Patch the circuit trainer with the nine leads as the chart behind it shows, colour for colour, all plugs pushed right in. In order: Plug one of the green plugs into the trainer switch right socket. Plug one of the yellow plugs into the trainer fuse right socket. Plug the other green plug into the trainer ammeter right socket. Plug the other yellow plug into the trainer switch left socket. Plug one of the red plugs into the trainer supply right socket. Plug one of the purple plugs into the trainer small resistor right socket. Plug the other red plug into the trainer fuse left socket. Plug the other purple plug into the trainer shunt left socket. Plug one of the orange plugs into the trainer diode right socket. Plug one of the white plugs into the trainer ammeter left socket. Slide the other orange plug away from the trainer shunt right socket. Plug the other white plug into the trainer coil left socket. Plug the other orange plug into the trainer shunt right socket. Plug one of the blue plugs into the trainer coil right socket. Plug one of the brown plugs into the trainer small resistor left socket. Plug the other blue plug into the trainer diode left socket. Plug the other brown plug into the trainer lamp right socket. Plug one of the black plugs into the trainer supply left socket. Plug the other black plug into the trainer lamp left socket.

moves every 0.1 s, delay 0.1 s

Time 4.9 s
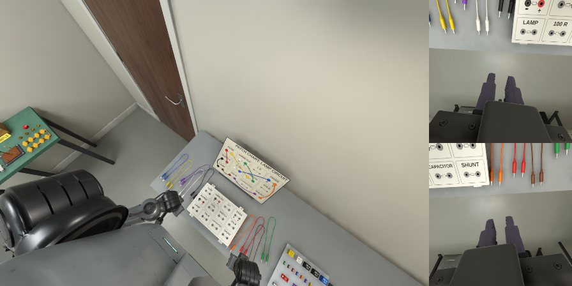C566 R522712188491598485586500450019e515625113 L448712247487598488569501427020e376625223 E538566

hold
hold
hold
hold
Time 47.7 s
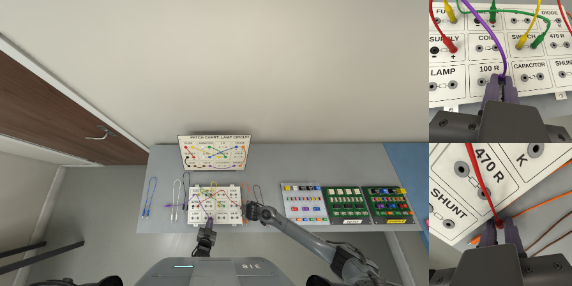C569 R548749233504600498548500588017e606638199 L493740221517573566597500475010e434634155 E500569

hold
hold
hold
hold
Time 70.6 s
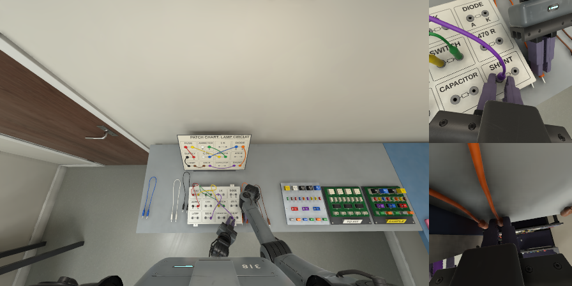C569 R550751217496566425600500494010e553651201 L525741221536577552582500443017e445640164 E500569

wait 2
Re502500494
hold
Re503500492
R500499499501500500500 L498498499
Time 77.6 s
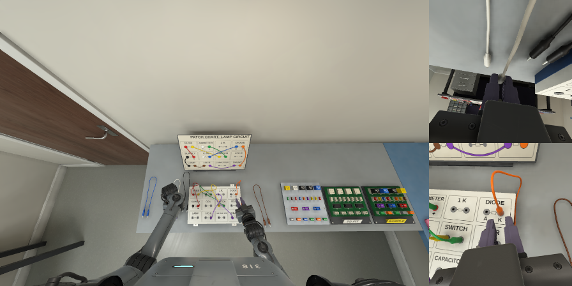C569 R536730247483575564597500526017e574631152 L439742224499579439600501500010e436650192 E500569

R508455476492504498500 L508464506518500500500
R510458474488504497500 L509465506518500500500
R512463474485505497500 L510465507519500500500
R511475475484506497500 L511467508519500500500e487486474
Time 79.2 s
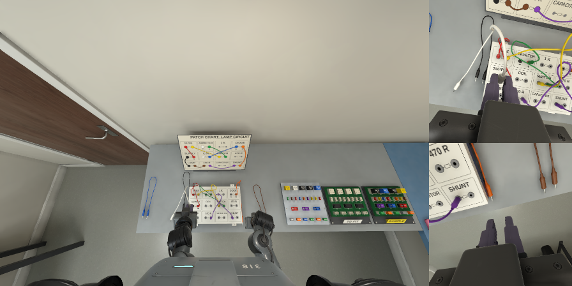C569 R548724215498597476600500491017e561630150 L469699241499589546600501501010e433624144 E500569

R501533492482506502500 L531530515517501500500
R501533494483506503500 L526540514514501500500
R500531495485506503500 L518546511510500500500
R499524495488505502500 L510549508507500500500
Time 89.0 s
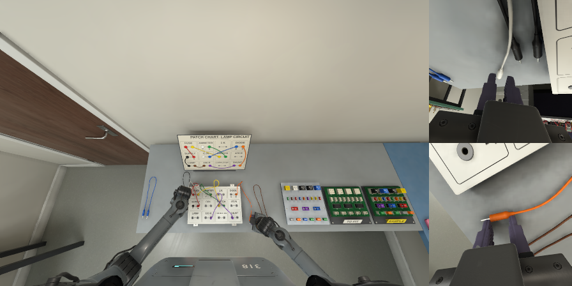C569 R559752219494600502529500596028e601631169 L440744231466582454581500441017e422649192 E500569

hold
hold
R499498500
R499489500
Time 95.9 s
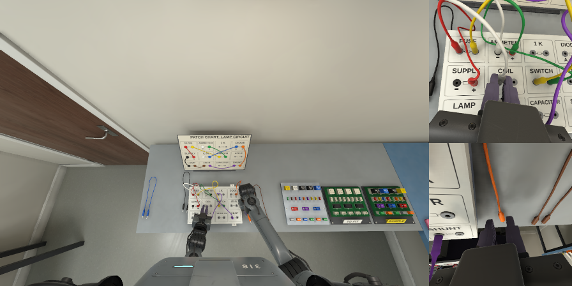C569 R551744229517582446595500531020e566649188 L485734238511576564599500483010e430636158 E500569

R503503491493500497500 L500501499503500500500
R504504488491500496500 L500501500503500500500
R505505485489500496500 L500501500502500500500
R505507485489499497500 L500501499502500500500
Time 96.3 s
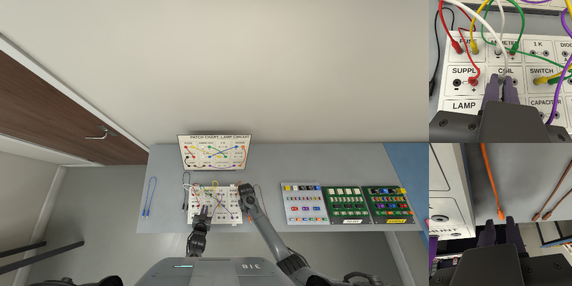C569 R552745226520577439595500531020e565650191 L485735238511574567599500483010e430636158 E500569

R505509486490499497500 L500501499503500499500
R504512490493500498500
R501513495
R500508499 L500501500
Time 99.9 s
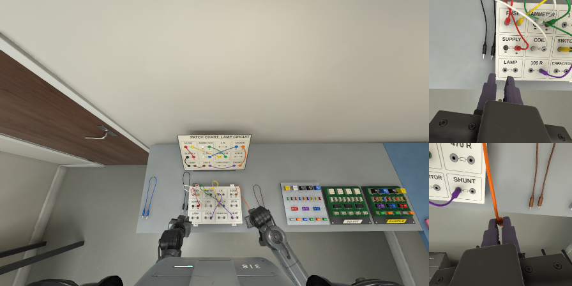C569 R549716222506599485595499531010e583631156 L459708226503598518599500485017e414623148 E500569

R490479500517501506500e552475506 L453492506482499503500
R491482499517501505500e563478524 L451497507482499503500
R492484500517500506500e552484530 L451502507483499503500
R490488499517500506500e529488517 L449506509484498503500
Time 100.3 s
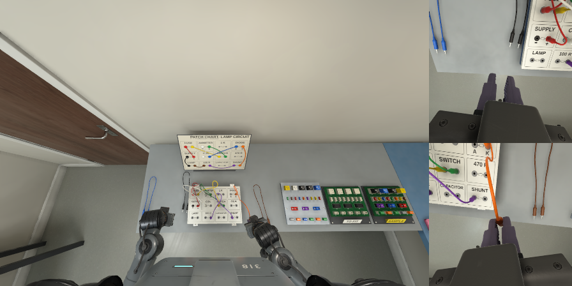C569 R545707222497599511595500530010e605621158 L439706228499600491599500486017e426626146 E500569

R489492497517501505500e511491502 L448511510485498503503
R490497498517501505500e500492492 L453517511488499502500
R490503498517501505500e496494489 L455523512490499501500
R488511499517501505500 L458528511490498501500
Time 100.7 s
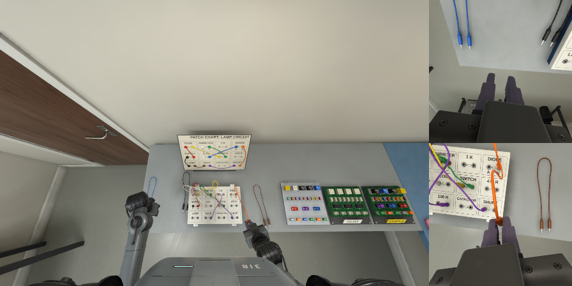C569 R540704221489593536596500529010e613616161 L417712232497596471599500488020e433637160 E500569

R487519499517501505500 L462532510490498502500
R488532500515501505500 L466536508488499502500
R491542501513501504500 L471539506487499502500
R493545503510501503500 L477541505488498502500
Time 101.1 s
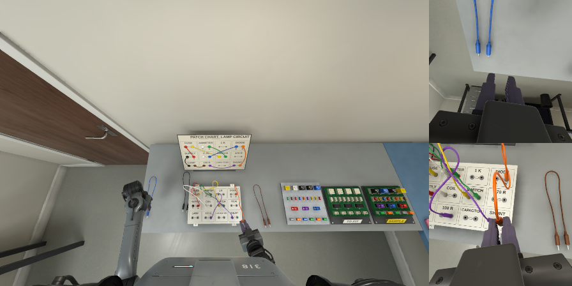C569 R536715221484581557596500527010e607619158 L401727236496589454600500491020e428646178 E500569

R495544502506501502500 L483540502490498501500
R499534502 L489532501494499501500
R500523501501500500500 L493522501497500501500
R501512500500500500500 L498511500499500500500
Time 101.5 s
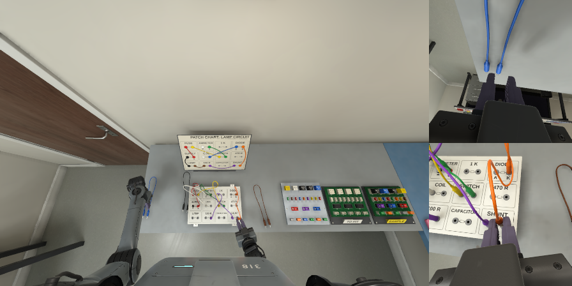C569 R534732222483575564597500526010e597627159 L394742238495582443600501493020e423649196 E500569

L500503499
hold
hold
R500502499 L500502495496500500497
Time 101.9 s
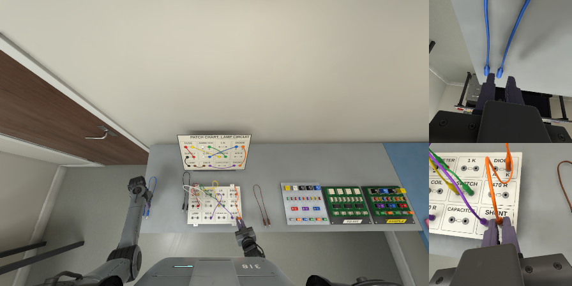C569 R534734222483575564597500526010e596629160 L394744237496582443600500493020e422650198 E500569

R500505499 L500504489492500501500
R500506500 L499505485489500501500
R500505500 L498506483487500501500
R500508499 L498509484488500501500
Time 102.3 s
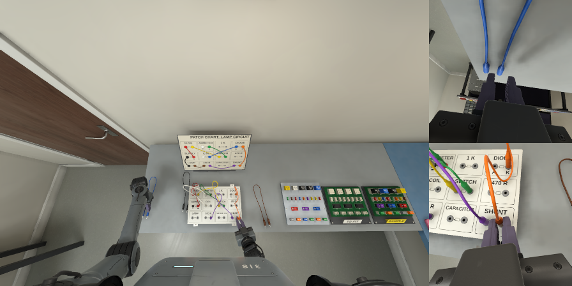C569 R534736222483575564597500526010e595629160 L393746232495574433600500493018e421649202 E500569

R501512497 L499512487491500500500
R501514496 L500512492
R501514495 L500510496499500500500
R501511495 L500506498
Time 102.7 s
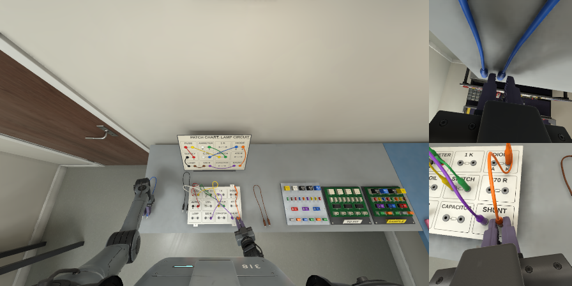C569 R534740221483574565597500526010e593631161 L393751228495566425600500493017e419649211 E500569

hold
R501507497
R501504498496499499510 L499501500500500500483
R500503498497499499507
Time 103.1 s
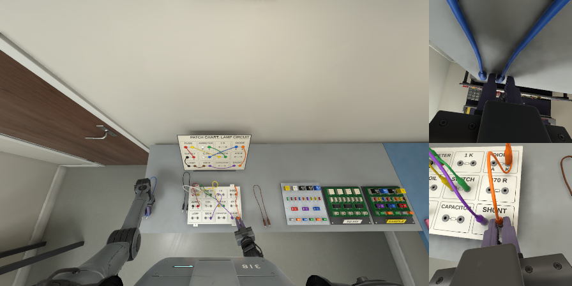C569 R534740222483573566597500526010e592631161 L393751227495565424600500493017e419649212 E500569

hold
R500502499498500500500 L500501499
R501500501
hold
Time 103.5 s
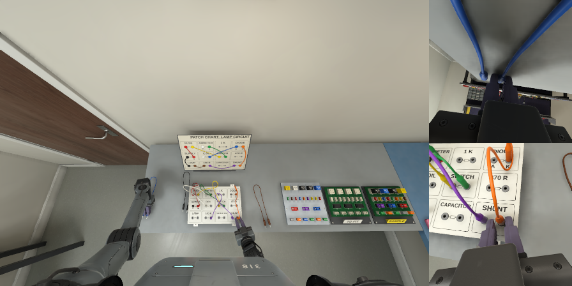C569 R534740221482575564596500526017e592631161 L393751227495565424600500493010e419649213 E500569

hold
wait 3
R502491493 L501491500505501500500
R504482486499500500500 L503479501509501500500
R506476482495500498500e519484493 L509469499512501499500
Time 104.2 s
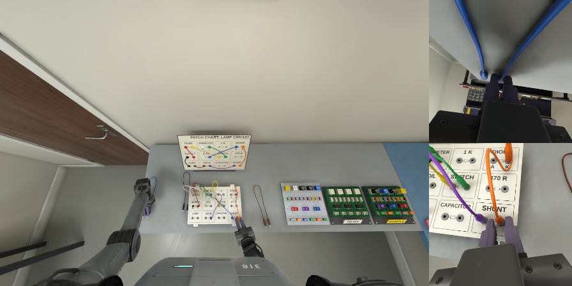C569 R534739221482575564596500526017e594630160 L393750228494567426600500492010e420649208 E500569

R508472487492501497500 L514463502514502498500
R509470493488501497500 L521459503516502498500
R510471495485501496500 L526457502517502498500e512487448
R511472498484501495500 L533459503518502498500
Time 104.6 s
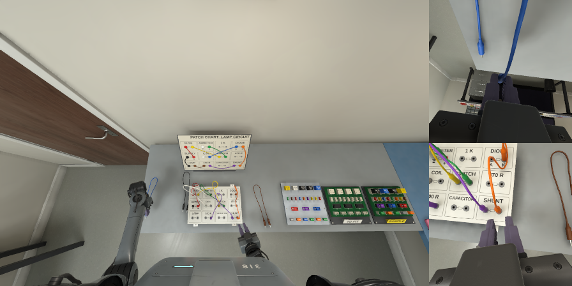C569 R537727214486583554597500526017e603622158 L399734229494582442599500490010e423647184 E500569

R512474500483501495500 L538463504518502498500
R513476503483501496500 L543467503518502498500
R515478505483501496500 L547471504518502497500
R515480506482501496500 L549476504518502497500
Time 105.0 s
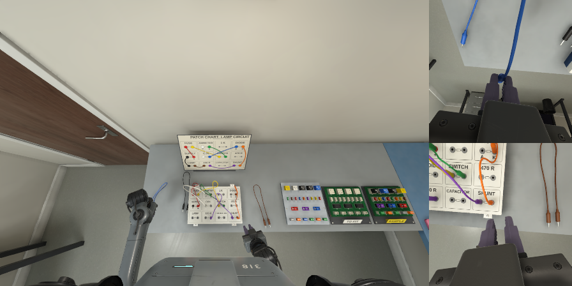C569 R543715214492595531597500524017e610617159 L415718230495594467599501487010e430640164 E500569

R515483508482500496500e506497504 L551480504517502497500
R512487510485500497500e484500482 L545485503515502497500
R512492508488501497500e459504463 L536491503512501498500
R512495507490500497500 L530494502510501498500
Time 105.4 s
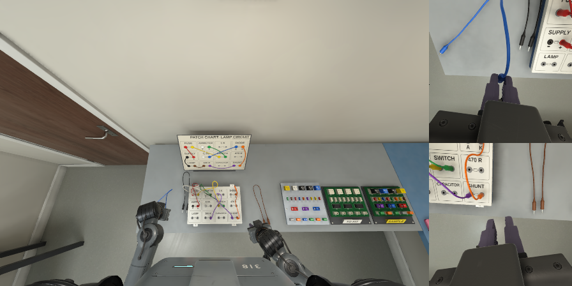C569 R549707219498600505597501523017e605616154 L438709232499600494599500484010e430629149 E500569

R514497507491500497500 L530495503510501498500
R516499506490500497500 L533497503510501498500
R516501507489500497500 L535499503511501498500
R515503510488501497500 L537500503511502497500e489503506
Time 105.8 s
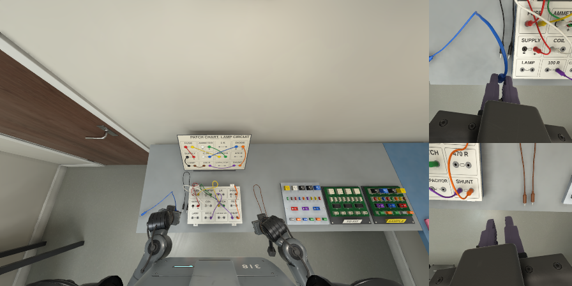C569 R555706221502600492597500523017e577622144 L450707232501600507598500482010e422627149 E500569

R520509514486501496500 L545503503513502497500e505503501
R524517515485500496503 L551508504516502497500e514502498
R525528514486500497500 L552513505518502496500e517502498
R524538510487501497500 L550519505518502496500
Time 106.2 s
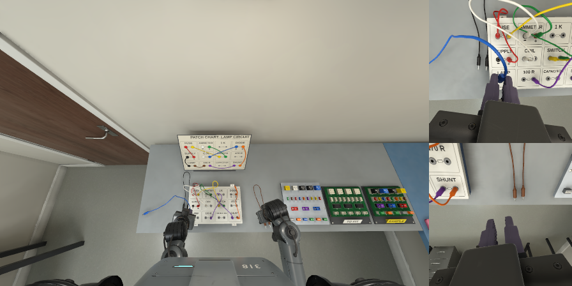C569 R564710225506596471598500522017e559634155 L469709234505596527598500480010e422629151 E500569

R519544504487501496500 L544525506518502495500
R516547498487500496500 L538531507518503495500
R511546493489500497500 L527537506517503495500
R508542490492500498500 L517540505515502496500
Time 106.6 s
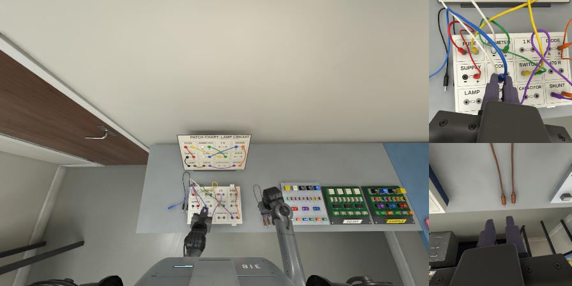C569 R572728227510587452598500521020e565644172 L488719236512585552597500477010e428632153 E500569

R504533491495500499500 L508534503509501497500
R503522494497500500500 L503525502504501499500
R500511497 L499513501
R500503499500500500500 L499504500
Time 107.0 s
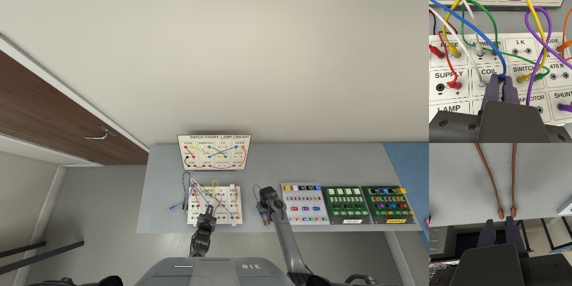C569 R575743224512582444598500521020e569647181 L493734238517575564597500475010e432637159 E500569

hold
R500500500
hold
hold
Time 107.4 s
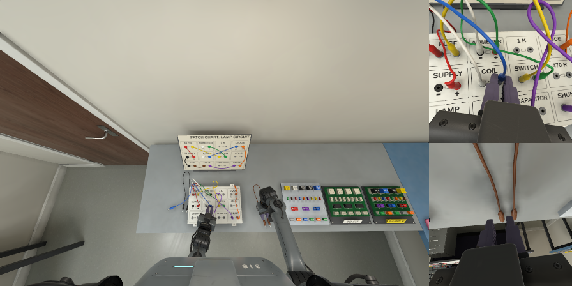C569 R575744223512582444598500521020e570647181 L493735238517575564597500474010e432637159 E500569

hold
hold
hold
hold
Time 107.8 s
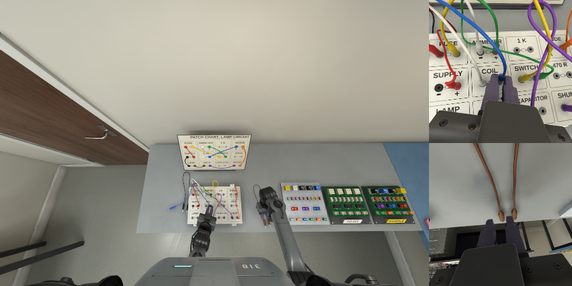C569 R575744223512582444598500521020e570647181 L493735238517575564597500474010e432637159 E500569

hold
hold
hold
hold
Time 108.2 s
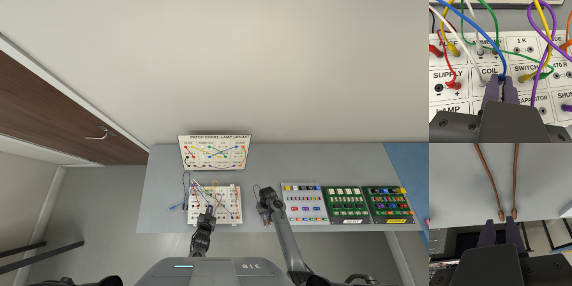C569 R575744223512582444598500521020e570647181 L493735238517575564597500474010e432637159 E500569

hold
hold
R500500499499500500497 L500501500
R501502495496501499500 L501503500
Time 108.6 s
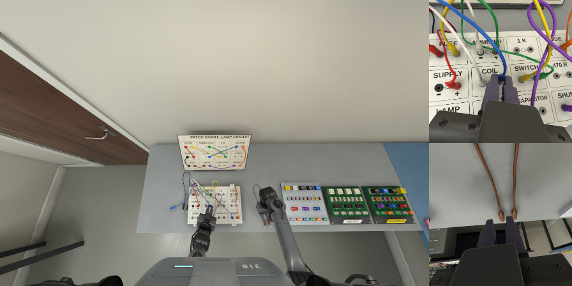C569 R575744223512582444598500521020e570647181 L493735238517575564597500474010e432637159 E500569

R502503490493501498500 L501504500
R503504486490501498500 L500504500
R504505483487502498500 L499506499
R504508485488502498500 L499509499
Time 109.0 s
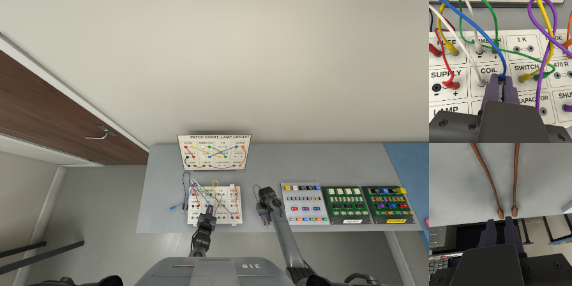C569 R576745219513576436598500519017e569648184 L493736238517575564597500474010e433637160 E500569

R503511488491501498500 L500512498
R502512492 L499514497
R501511496499500499500 L499514495
R501506498 L499511495499500500500
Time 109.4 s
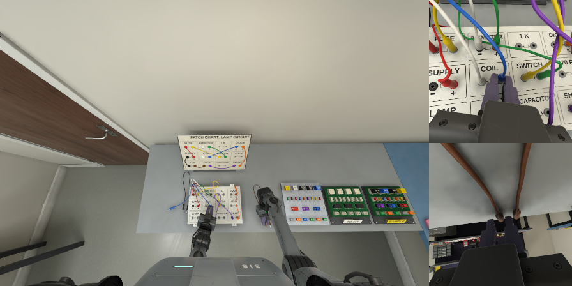C569 R577750214513566426598500518017e570649191 L493740238517575564597500475010e434638161 E500569

R500502499500500500500
L499507497
L500504498
L500504499
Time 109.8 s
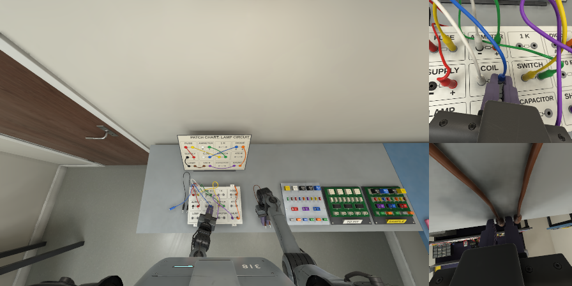C569 R577751214513565425598500518017e570650193 L493740238517574565597499475010e434639161 E500569

hold
R501500499500500500483 L500503499499501500510
L500503499499500500507
hold
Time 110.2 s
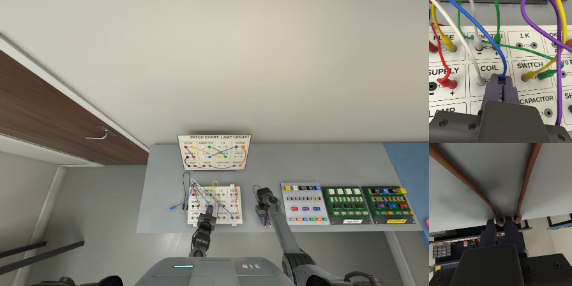C569 R577751214513565425598500518017e570650193 L493740238517575564597499475010e434638161 E500569

hold
L501502499500501501500
hold
hold
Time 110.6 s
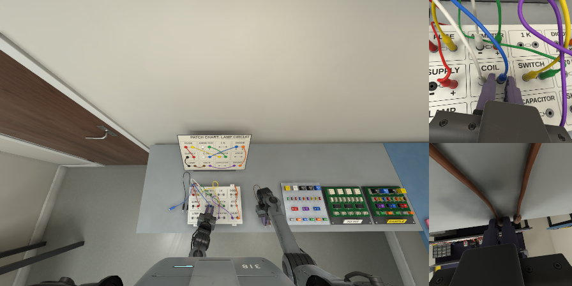C569 R577751214513565425598500518010e570650193 L493740238517575564597500474017e434639162 E500569

hold
hold
R499491501505500501500 L498492491
R498480502509500502500 L496481484500500500500
R494474499513499503500 L493470478495503501500
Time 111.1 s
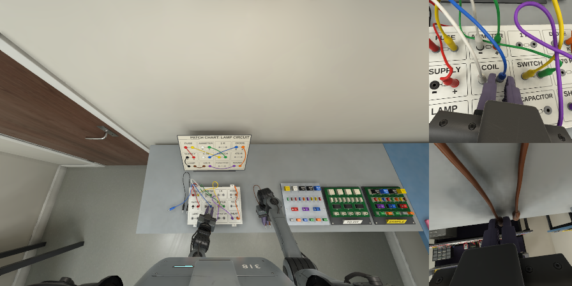C569 R577748214513569429598500518010e570649190 L493738236517575564597500474017e433638160 E500569

R490471502516499503500 L490461481491506503500
R486469503518499503500 L486459486488509505500
R485469503518499503500 L485462491486510505500
R483470503518499504500 L482467495486510506500
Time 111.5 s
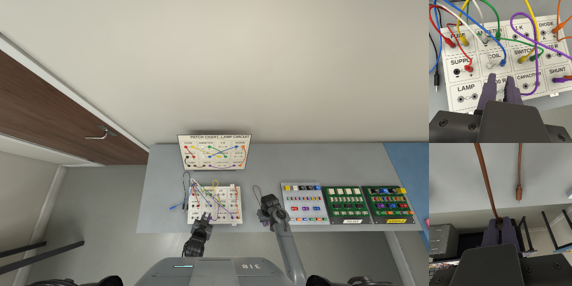C569 R572735215510585448598500519010e568643169 L488721228519585549593500464017e423630152 E500569

R479472504519499504500 L480472497486510507500e482496502
R476473504519499504500 L478476499486510507500
R475474504518498504500 L477481502486510508500
R471475504519498504500 L476486504486510509500
